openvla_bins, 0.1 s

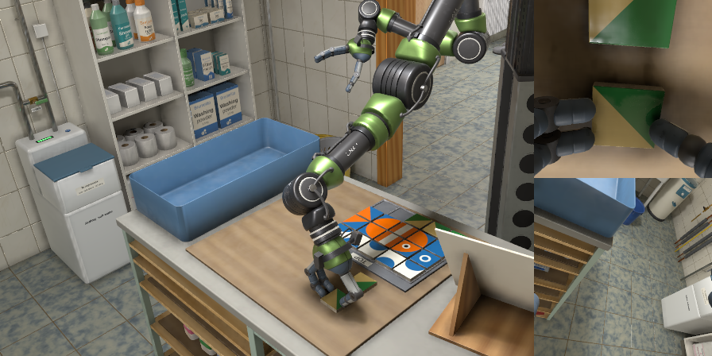R 220 -345 1885, -74 67 -2, -65 -72 24, 126, tips 0 -75 146, 12 74 147, -12 74 147. L 141 251 1187, 11 88 46, 60 31 -74, 36, tips 0 27 130, 12 -26 131, -12 -26 131. Base. Camera 815, -10 -87 -48

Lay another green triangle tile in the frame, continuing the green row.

128 128 128 128 128 128 255 128 128 128 128 128 128 128 128 128 128 125 126 128 128 128 42 128 126 127 128 130 128 128 130 128 128 128 128
